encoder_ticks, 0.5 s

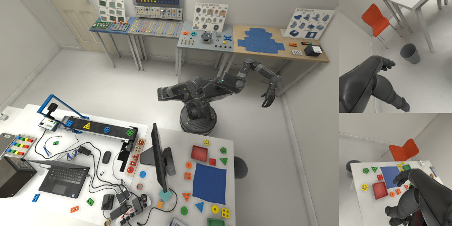R joints 4 127 76 90 122 -101 25, 398 -266 422, 0 0 -100, 95 31 0, 62, tips 15 8 124, 24 85 125, 6 85 125, -10 40 66, -21 39 59. L joints 105 140 -74 127 123 -68 -39, 247 472 73, 1 0 -100, -91 42 -1, 96, tips 15 12 123, 21 -106 124, 4 -106 125, -13 -107 122, -28 -104 102. Torso joints 85. Base. Camera 727 -533 1163, -46 8 -88, 22 97 -3
2088,3492,2917,3070,3432,901,2332,62,15,8,124,24,85,125,6,85,125,-10,40,66,-21,39,59,3244,3636,1205,3491,3450,1269,1601,96,15,12,123,21,-106,124,4,-106,125,-13,-107,122,-28,-104,102,85,0,0,2048

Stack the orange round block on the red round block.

1959,3369,2868,3148,3401,1049,2127,65,15,7,124,24,86,125,6,87,125,-10,40,65,-21,39,60,3244,3636,1205,3491,3450,1269,1601,96,15,12,123,21,-106,124,4,-106,125,-13,-107,122,-28,-104,102,85,0,0,2048
